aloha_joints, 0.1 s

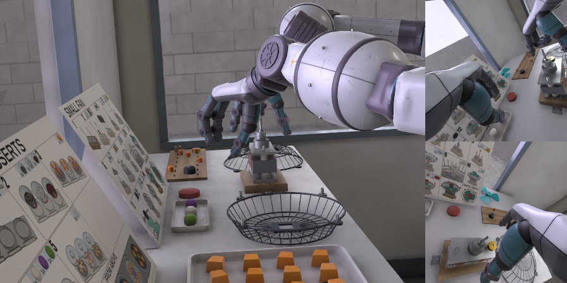R joints 135 45 -93 127 62 -100 106, 668 -123 134, 0 0 -100, 90 -44 0, 85, tips 22 -13 152, 22 130 153, 8 54 93. L joints 116 59 -76 120 66 -43 25, 744 97 147, 25 -24 -94, -69 64 -35, 40, tips 22 -28 153, 30 -88 154, 6 -88 154. Torso joints 277. Base. Camera 707 1263 386, 5 -98 -20, -100 -4 -5
[2.017, 1.023, -1.320, 2.090, 1.159, -0.754, 0.444, 0.34, 0.022, -0.028, 0.153, 0.030, -0.088, 0.154, 0.006, -0.088, 0.154, 2.359, 0.783, -1.618, 2.223, 1.077, -1.751, 1.842, 0.71, 0.022, -0.013, 0.152, 0.022, 0.130, 0.153, 0.008, 0.054, 0.093, 0.277, 0.000, 0.000, 0.000]

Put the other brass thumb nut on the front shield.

[2.017, 1.023, -1.320, 2.090, 1.159, -0.754, 0.445, 0.33, 0.022, -0.028, 0.153, 0.030, -0.088, 0.154, 0.006, -0.088, 0.154, 2.361, 0.797, -1.617, 2.222, 1.073, -1.735, 1.814, 0.70, 0.022, -0.011, 0.152, 0.022, 0.130, 0.153, 0.008, 0.054, 0.093, 0.277, 0.000, 0.000, 0.000]
